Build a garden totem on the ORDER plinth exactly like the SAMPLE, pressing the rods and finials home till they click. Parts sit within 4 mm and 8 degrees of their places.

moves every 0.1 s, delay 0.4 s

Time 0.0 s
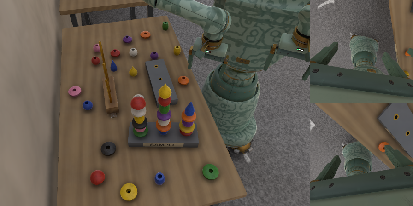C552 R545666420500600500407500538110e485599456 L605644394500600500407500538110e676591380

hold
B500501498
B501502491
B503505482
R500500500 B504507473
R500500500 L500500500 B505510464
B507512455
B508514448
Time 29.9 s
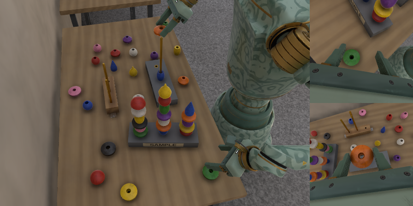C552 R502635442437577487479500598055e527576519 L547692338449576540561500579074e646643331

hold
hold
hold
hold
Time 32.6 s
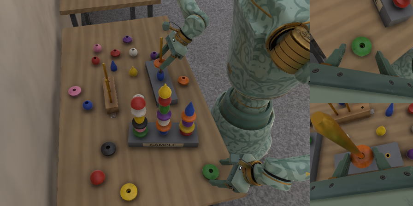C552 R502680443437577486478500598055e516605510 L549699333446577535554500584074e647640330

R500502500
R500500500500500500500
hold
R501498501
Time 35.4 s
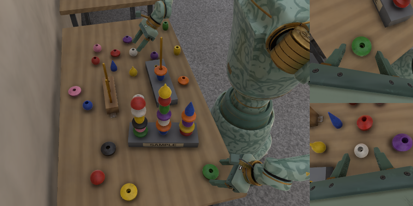C552 R475695496440577478466500594060e536618563 L549699333446577535554500584074e647640331

R494514497500500501500
R497508499
R499503500
hold
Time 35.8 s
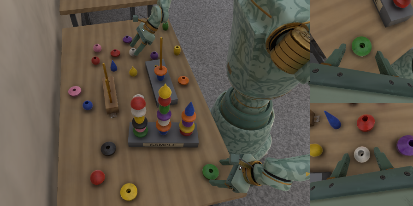C552 R471701494440577478466500594060e533620560 L549699333446577535554500584074e647640331

R501500500
R501500500500500500478
hold
hold
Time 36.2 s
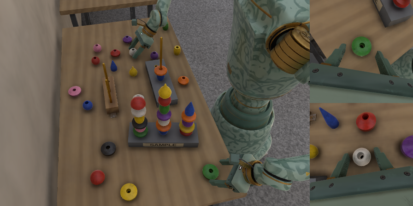C552 R469704493439577478466500594060e532624558 L549699333446577535554500584074e647640331

hold
R500498500
R502491498
R505483494e499488500
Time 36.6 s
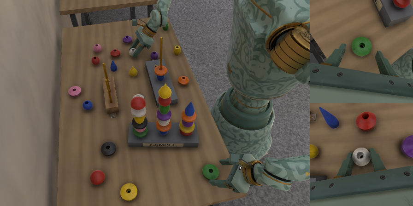C552 R469705493439577478466500594041e532624558 L549699333446577535554500584074e647640331

R509473488e498483498
R514465481500501500500e497481496
R518461475e495479493
R520461471500501500500
R521460469500502500500
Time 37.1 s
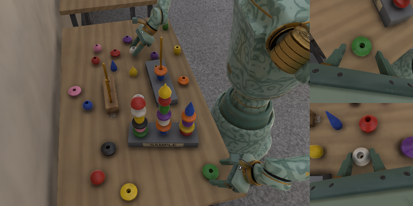C552 R471700492439576478466500594041e532622558 L549699333446577535554500584074e647640331

R521459470
R520457472500501500500e493469482
R519456474500501499500
R519455475
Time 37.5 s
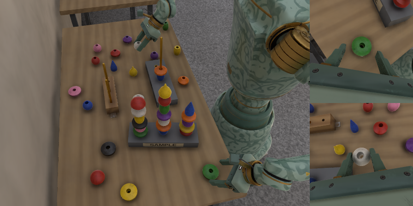C552 R479682480439576480468500595041e529611554 L549699333446577535554500584074e647640330

R518455475500501500500
R517454476
R518454475500502500500
R519456473500503500500
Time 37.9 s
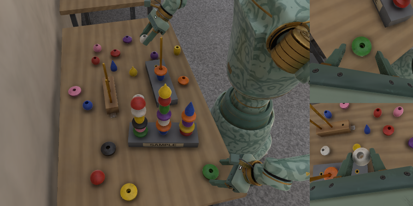C552 R487666470439577481469500595041e527601548 L549699333446577535554500584074e647639330

R519459470500503500500e509460467
R519467468499504500500
R517476468499504500500
R512488473500503500500
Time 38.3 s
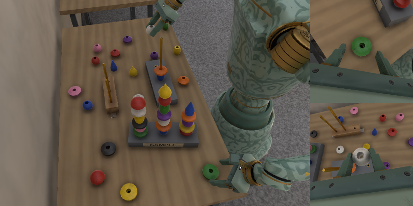C552 R495645458438577483472499596041e528582536 L549699333446577535554500584074e647639330

R507499481
R503502490500501500500
R501501497
hold
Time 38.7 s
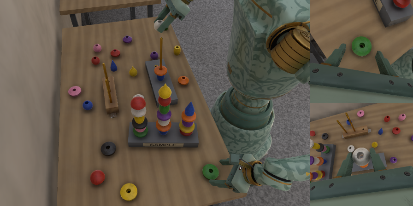C552 R501635447437576485477500597041e531571524 L549699333446577535554500584074e647640330

hold
hold
R500502501499500502500
R500505501499500504500
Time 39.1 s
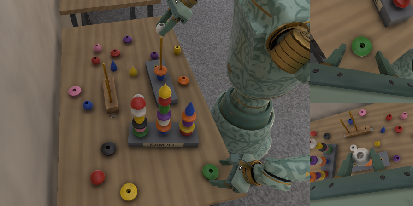C552 R502635443437576487479499598041e531569517 L549699333446577535554500584074e647640330

R500507501499500503500
R500509501
R500511500
R501515500
R501522500
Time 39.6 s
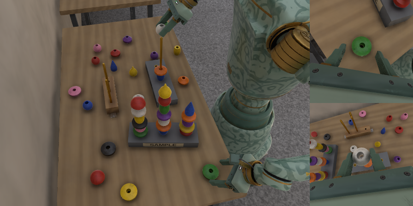C552 R502637443434574486479500598041e531570517 L549699333446577535554500584074e647640330

R501530500
R500540500
R500549501
R501553501
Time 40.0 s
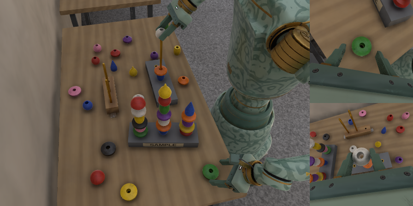C552 R502641443434574486479500598041e529572516 L549699333446577535554500584074e647640330

R501552500500500501500
R501544500
R501532500
R501519501
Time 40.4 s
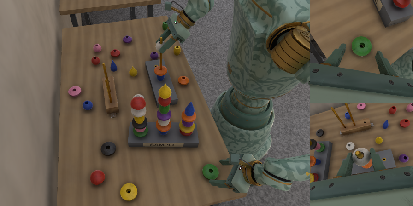C552 R502658443434574486479500598041e524581511 L549699333446577535554500584074e647640330

R501511501
R501506500
R501503500500500500510
hold
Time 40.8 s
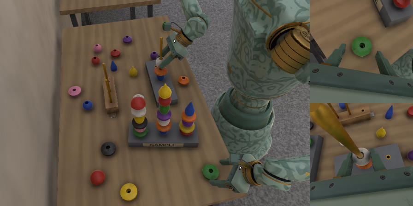C552 R502677443434574486479500598041e518594505 L549699333446577535554500584074e647639330

hold
R500500500
R501499500500499500500
R506493501500498500500
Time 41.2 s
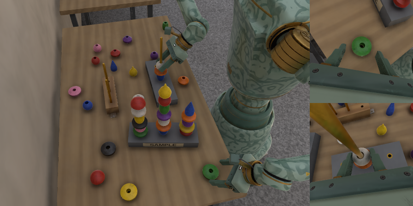C552 R502680443434574486479500598051e518597504 L549699333446577535554500584074e647640330

R511487503500496500500
R514482512500494499500
R513481522500492499483
R505483529500491500500
R493488530500491500500
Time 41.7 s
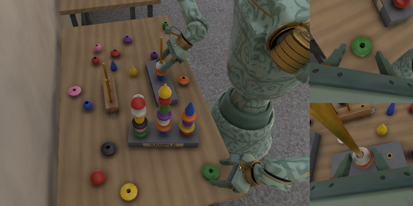C552 R504678443434574484477500597051e518595506 L549699333446577535554500584074e647640330

R478491524501491499500
R466494515501491499500e511500539
R457496503500491500500e507501524
R452498493500490500500
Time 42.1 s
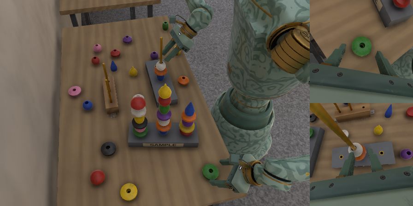C552 R507671452437574477465500594034e521591524 L549699333446577535554500584074e647640330

R451499483501488500500
R453502474501487499500
R460506466500486499500
R467511463500485500500
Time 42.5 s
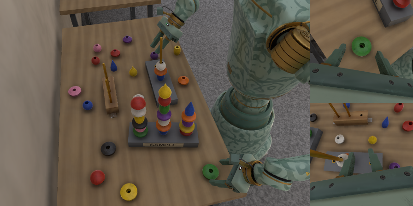C552 R495669457441575470455500589034e524591534 L549699333446577535554500584074e647639330

R472516468500486500500e488523476
R476519475500488500500e489532484
R481519482500490500500e492528488
R485516486500492500500
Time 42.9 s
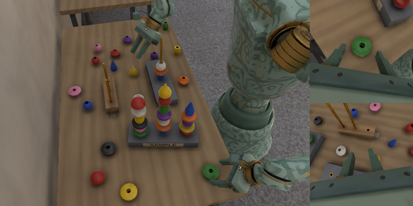C552 R475671447448576460439500579034e521593528 L549699333446577535554500584074e647639330

R487514489500493500500
R487513491500494500500
R485515491500494500500
R484516490500493500500
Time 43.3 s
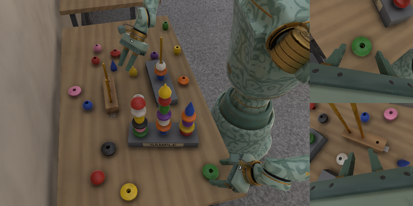C552 R464679436457576452425500566034e516605518 L549699333446577535554500584074e647640330

R485514491500494500500
R489511493500495500500
R494505496
hold
